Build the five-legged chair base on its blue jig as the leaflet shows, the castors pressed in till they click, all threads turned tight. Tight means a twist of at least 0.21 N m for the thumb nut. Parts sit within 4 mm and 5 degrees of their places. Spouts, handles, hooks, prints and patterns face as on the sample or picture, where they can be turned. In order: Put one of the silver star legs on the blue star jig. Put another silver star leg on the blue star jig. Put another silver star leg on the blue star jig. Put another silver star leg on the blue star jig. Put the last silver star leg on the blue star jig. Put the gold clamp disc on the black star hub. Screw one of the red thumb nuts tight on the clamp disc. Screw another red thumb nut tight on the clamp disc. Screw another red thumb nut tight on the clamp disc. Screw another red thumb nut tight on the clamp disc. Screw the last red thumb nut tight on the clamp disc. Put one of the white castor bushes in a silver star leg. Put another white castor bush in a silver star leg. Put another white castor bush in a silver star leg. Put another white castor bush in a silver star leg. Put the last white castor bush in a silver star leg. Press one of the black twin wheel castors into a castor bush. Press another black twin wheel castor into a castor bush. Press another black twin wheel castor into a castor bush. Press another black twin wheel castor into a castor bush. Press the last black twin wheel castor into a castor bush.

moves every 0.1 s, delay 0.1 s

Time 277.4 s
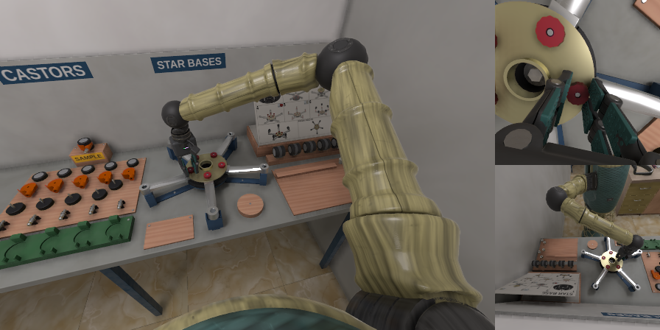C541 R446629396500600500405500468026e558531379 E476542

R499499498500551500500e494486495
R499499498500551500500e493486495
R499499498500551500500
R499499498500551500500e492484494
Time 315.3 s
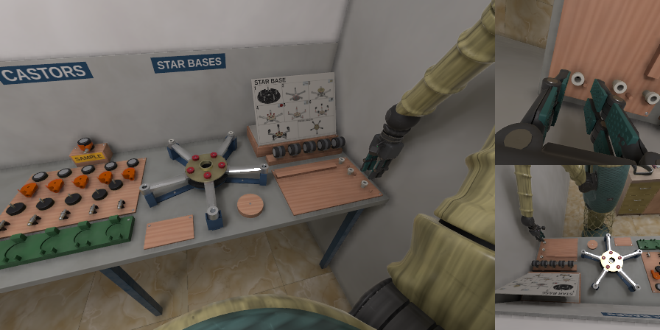C541 R622629391500600500476500597032e601475323 E476542

R498499500
hold
hold
hold
R499507500
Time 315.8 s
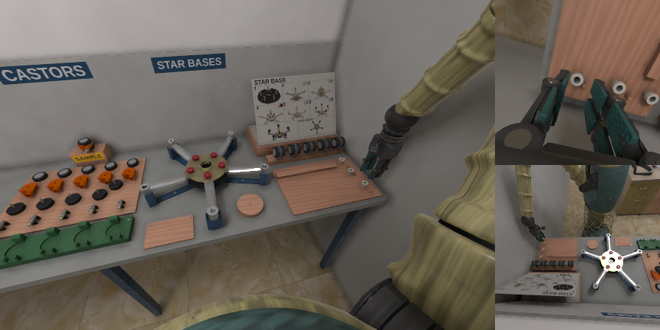C541 R622629391500600500476500597032e601474323 E476542

R499515500
R500524500
R500527500
R499523499
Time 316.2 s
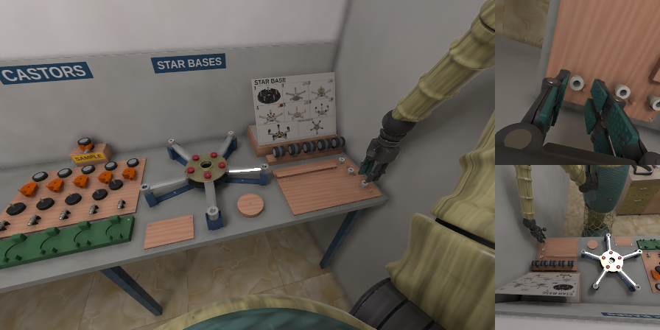C541 R622636391500600500476500597032e602478328 E476542

R499516499
R499507500
hold
hold
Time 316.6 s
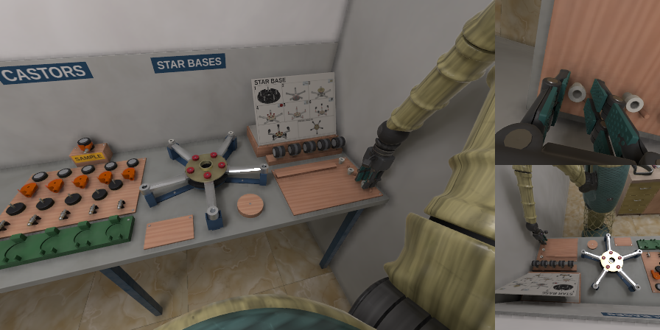C541 R621643391500600500476500597032e603482332 E476542

R499499499500500500479
hold
hold
R500499500
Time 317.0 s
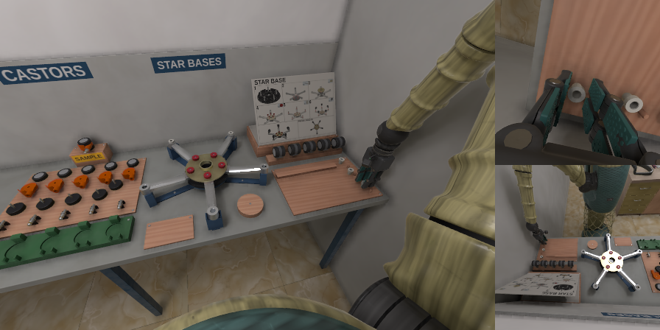C541 R621643391500600500476500597021e603482332 E476542

R500497500e502500497
R500489499e501494492
R497480499e496488488
R483475498500497500500e487483488
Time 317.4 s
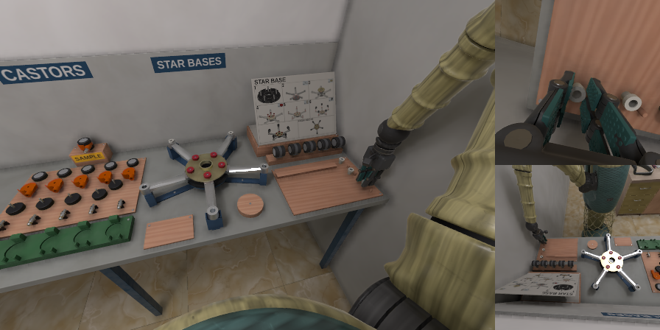C541 R621641391500600500476500597021e604481330 E476542

R466476497500494500500e479481489
R454482497500492499500e474483493
R449488496499490500500
R447491496499489500500
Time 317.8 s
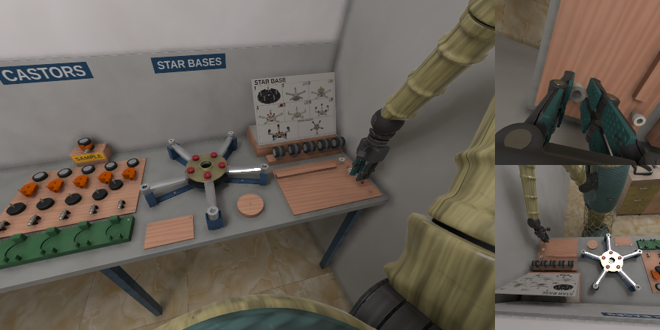C541 R609632391500600500468500595021e595473326 E476542

R447492497500489501500
R446493496500489501500
R446493496500488501500
R447493496500489501500e478493498
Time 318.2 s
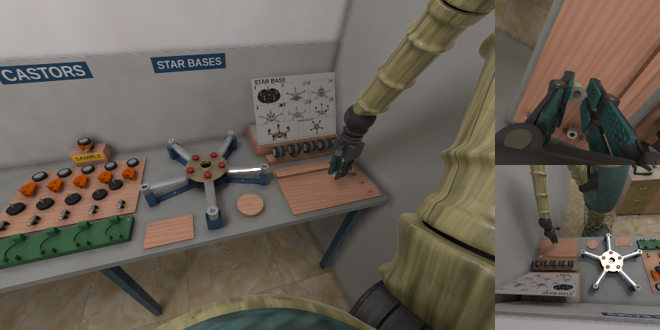C541 R583628389501600500451501587021e578467326 E476542

R446493496500489501500e478494498
R446493497500489501500e477495498
R446494497500489501500e476495499
R447494497500489501500e477496499
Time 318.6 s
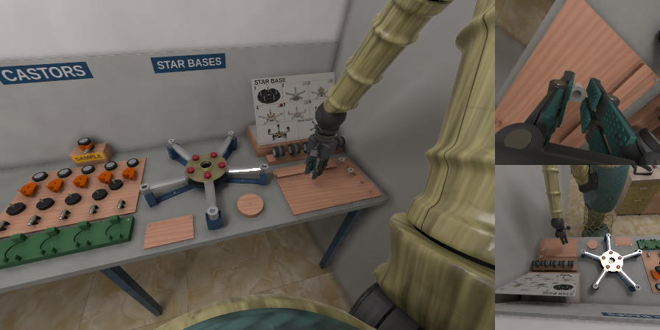C541 R559625387501600500436501577021e566464325 E476542

R446493497500489501500e477496499
R446493496500489500500e478497499
R446493496500489500500e478498499
R446493497500488501500e477499499
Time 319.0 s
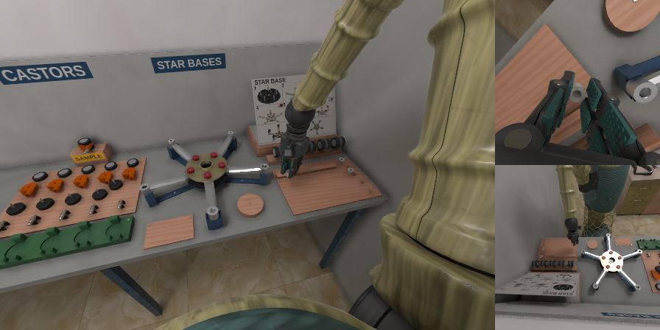C541 R538623385501600500426501567021e557463325 E476542

R447493497499489501500e478500500
R446493497500489501500
R447494497500489501500
R447493497500489501500
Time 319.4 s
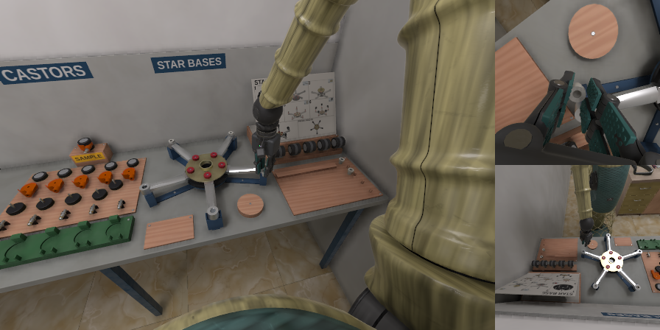C541 R515620384501600500415501553021e545463324 E476542

R446493497500489501500
R447494496500489501500e481504503
R447493497500489501500
R447493497500489501500
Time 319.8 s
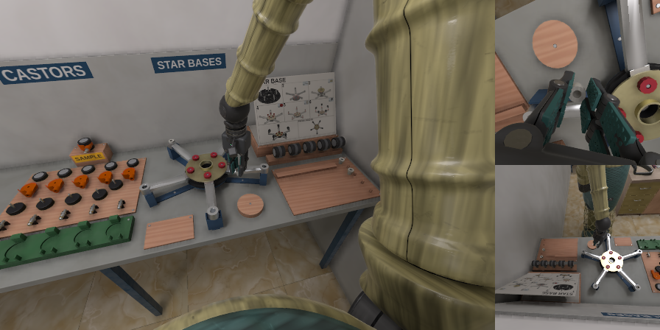C541 R488617382501600500406501535021e532464324 E476542

R447494497499489501500
R446494497500489501500
R447493497500489501500e479508503
R446493496500489500500e479510505
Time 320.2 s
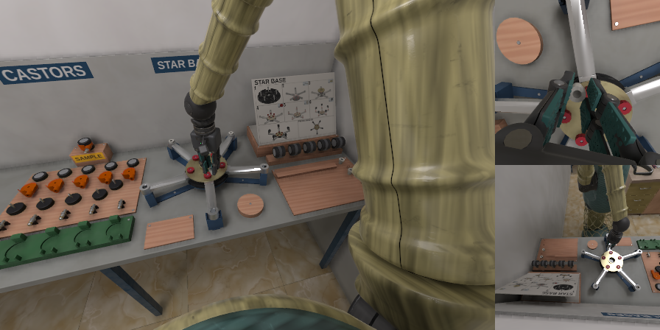C541 R468615381501600500402501521021e523467325 E476542

R447493497500489501500e478510505
R446494497500489501500e476511504
R446494496500489501500
R447495496500489501500
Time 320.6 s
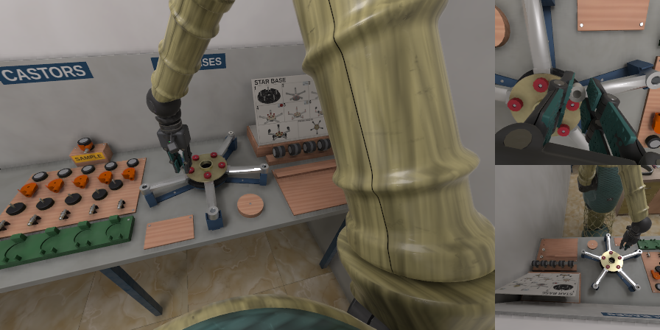C541 R444611379501600500400501504021e512471327 E476542

R447495496500488501500
R450498497500489500500
R453500497500489500500
R465504497500491501500e483515508
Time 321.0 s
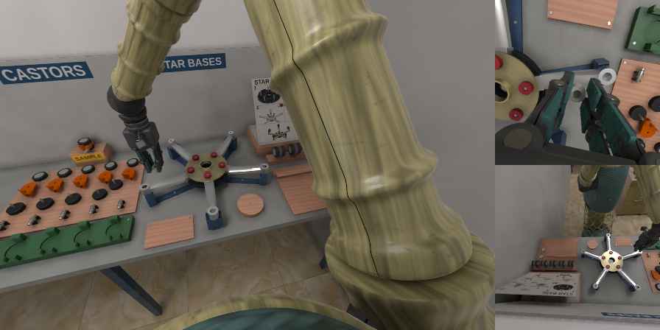C541 R420609378501600499401501487021e500478328 E476542

R479506498500493501500e491511508
R492504500e496506504
R498501500e500501501
hold
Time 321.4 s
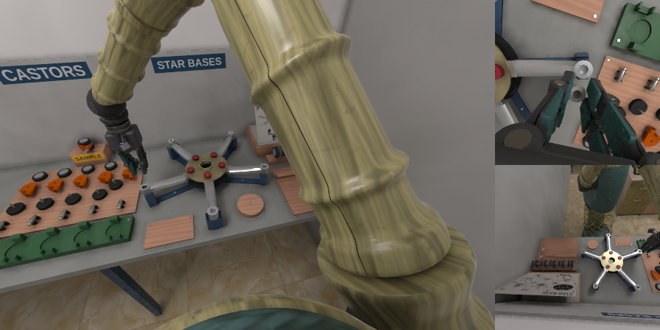C541 R410611377501600499403501476021e494483331 E476542

hold
hold
hold
R501500499
hold
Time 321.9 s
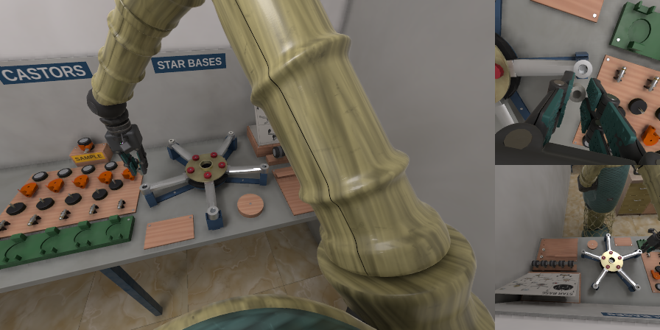C541 R410611377501600499403500476021e495483331 E476542

hold
hold
R500508494
R500516489
R499521488
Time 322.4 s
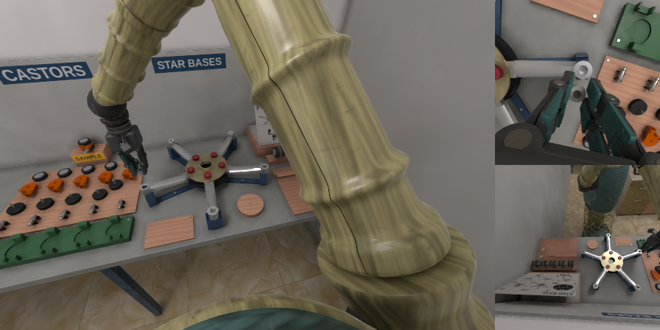C541 R410613376501600499403500476021e494483331 E476542

R499520491
R500516495
R500511498
R500509499
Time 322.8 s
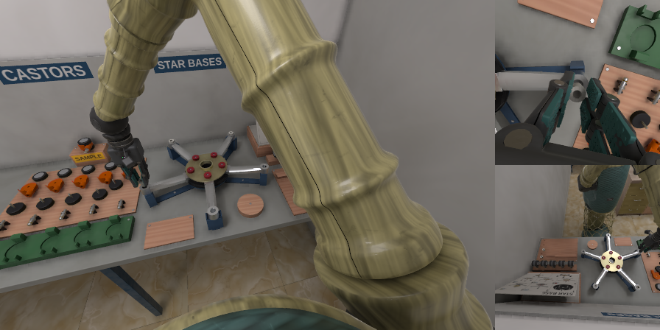C541 R410622372501600499403501476021e490486330 E476542

R500509500
R501508500
hold
hold
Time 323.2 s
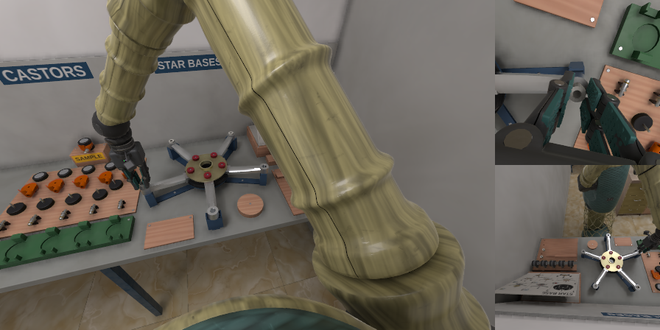C541 R410624372500600500403500476021e489486331 E476542

R500510500
R500514500
R500516500
R501517500
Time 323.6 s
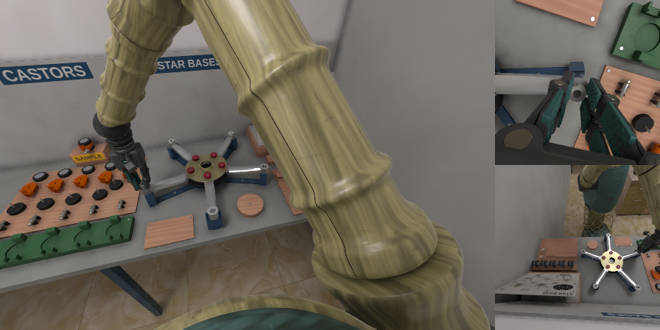C541 R409625372500600500403500476020e488487331 E476542

R501517500
R500517499
R500517499
R500515499
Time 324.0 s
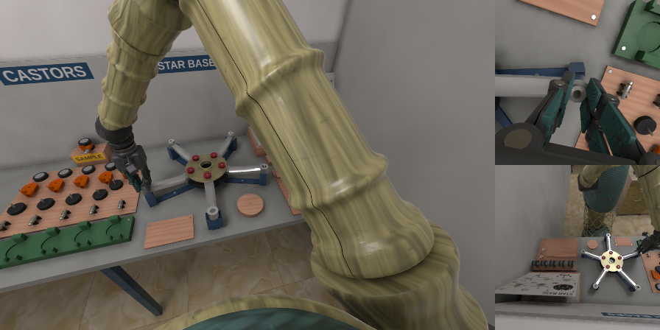C541 R409627373500600500403500476020e487488332 E476542

R501507500e502503504
R501499499e504499501
R501497499e503498500
hold
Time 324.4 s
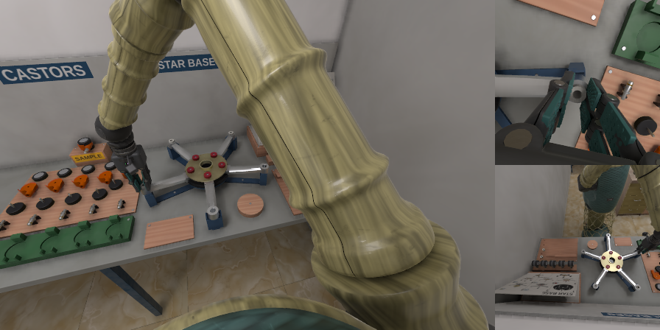C541 R410627372500600500403500476020e489488332 E476542

hold
R500497499500499500512
hold
hold
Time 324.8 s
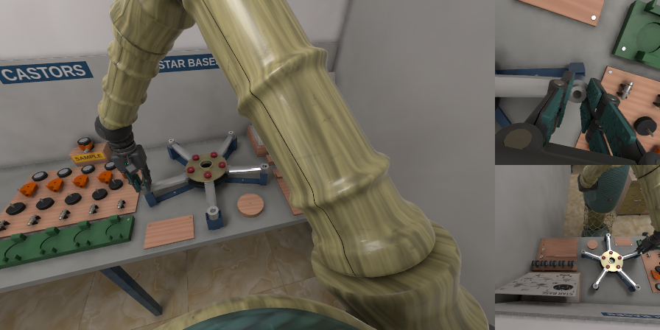C541 R410626372500600500403500476033e489487332 E476542

hold
R501495501500502499500
R504485501500504500500
R515479503500506500500
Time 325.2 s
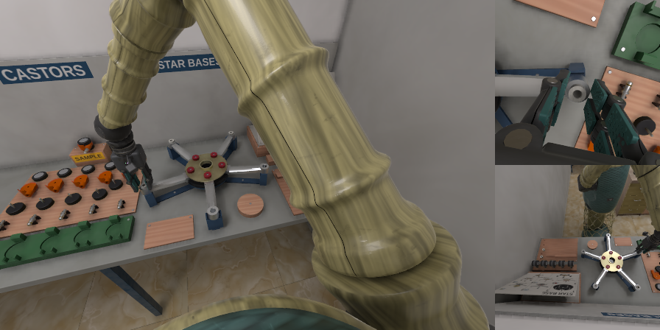C541 R410626372501600500403501477032e489487331 E476542

R533481506500509500500
R547487509500510500500
R553493509500511500500e532481499
R554498509500512500500e531485500
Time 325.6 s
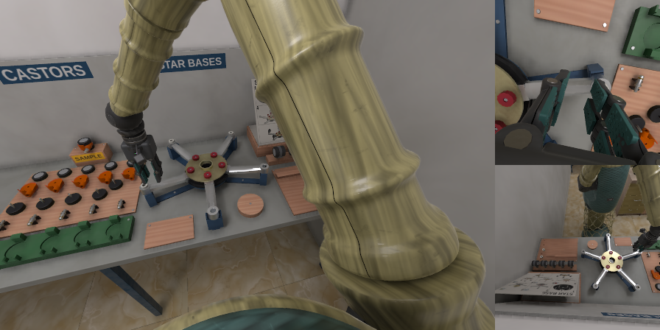C541 R426618375500600500400500491032e502477328 E476542

R554501510500511499500e528487500
R554502510500511499500
R554502510500511499500
R554502510500511499500
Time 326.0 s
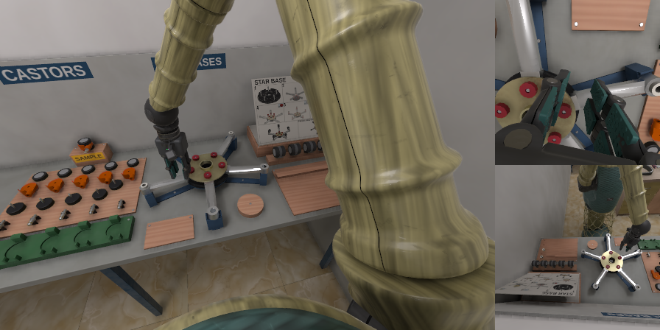C541 R447618379500600500400500506032e512473328 E476542

R553502510500511500500
R553502510500511500500
R553502510500511499500e527494501
R554503510500512499500
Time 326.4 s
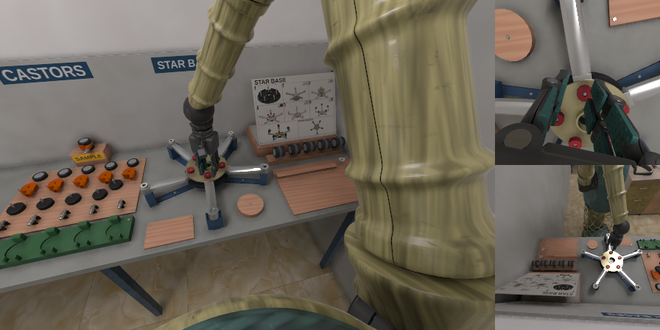C541 R474619384500600500403500525032e527468328 E476542

R553503510500511499500
R553502510500511499500
R553502510500511499500
R553502510500511499500e527498501
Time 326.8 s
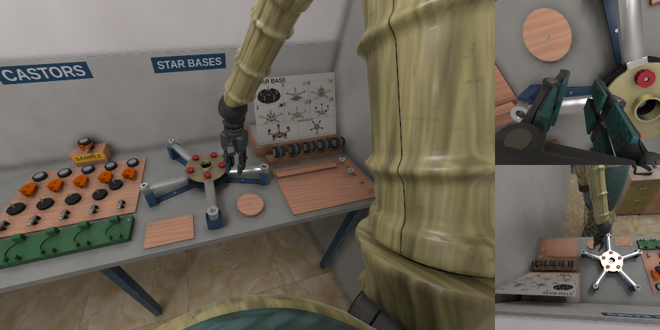C541 R495620388500600499408500540032e537466329 E476542

R554502510500511499500
R555502510500511499500
R553502510500511499500
R552502510501512499500
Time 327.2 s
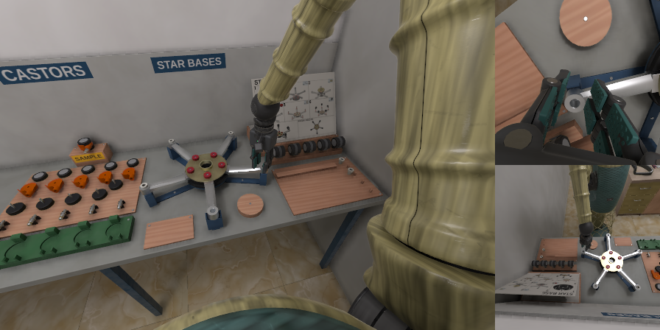C541 R522621393500600499418500557032e552466329 E476542

R553502511501512499500e527502501
R554502510500511499500e530503502
R555502510500511500500e526504501
R553502511500511500500e523504501
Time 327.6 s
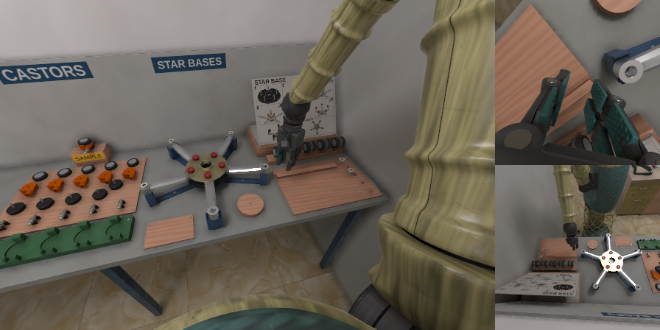C541 R542622397500600499428500569032e562467330 E476542

R552501510500511499500e523505502
R553502510500511499500e523505502
R554502511501511499500e523506502
R553502510500511499500e523507502
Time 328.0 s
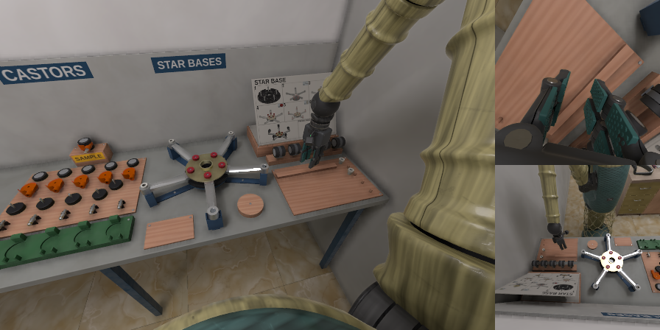C541 R569623402499600499442500582032e577470330 E476542

R554502510500511499500e523508502
R553503510500511499500e522510503
R553503510500511499500e522510503
R552504510501512499500e522511504
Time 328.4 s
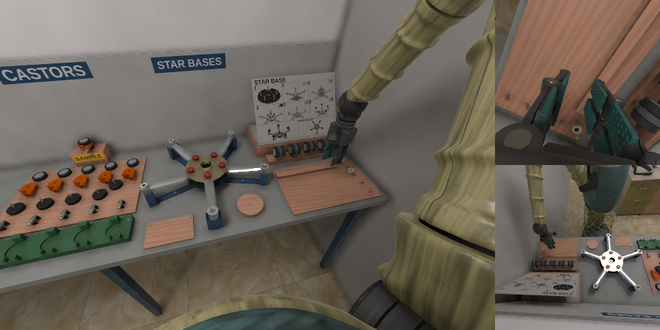C541 R593625406499600499457500590032e589474331 E476542

R550506510501512499500
R541508508500510499500
R527509505500508499500
R514507503500505499500
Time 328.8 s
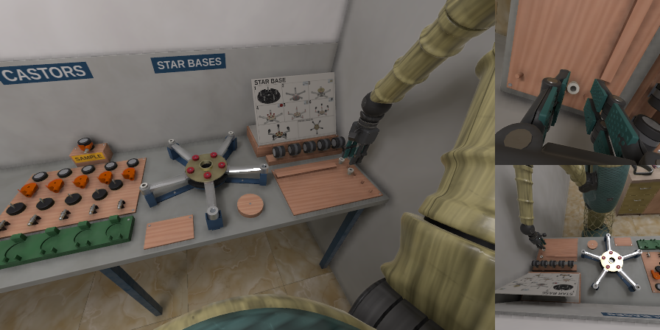C541 R611628410499600499471500596032e595479333 E476542

hold
R500500499
hold
hold
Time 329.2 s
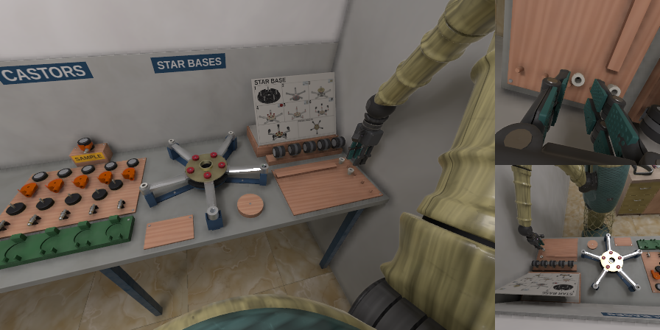C541 R615630410500600499475501597032e597481335 E476542

R499499500
hold
R498498500
hold
hold
